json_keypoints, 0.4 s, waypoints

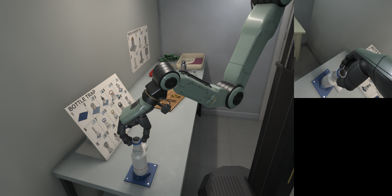R 604 282 184, -1 -3 -100, 100 6 -1, 33, tips 20 30 148, 31 82 150, 8 82 150, -14 52 67. Base. Camera 487 779 617, 11 -88 -47, -99 -7 -10
{"arm": {"points": [605.5, 285.5, 304.1, 577.9, 280.5, 184.4, 631.0, 283.8, 183.8], "thumb": [19.7, 30.0, 148.2], "index": [30.5, 82.4, 149.6], "middle": [8.3, 82.2, 149.7], "ring": [-14.2, 51.6, 67.1]}, "base": [0.0, 0.0, 0.000]}

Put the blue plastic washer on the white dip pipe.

{"arm": {"points": [605.7, 285.8, 277.7, 585.3, 281.2, 158.0, 624.0, 283.6, 157.6], "thumb": [20.1, 39.0, 146.2], "index": [30.0, 78.8, 149.0], "middle": [8.2, 77.4, 148.4], "ring": [-14.2, 51.6, 67.0]}}
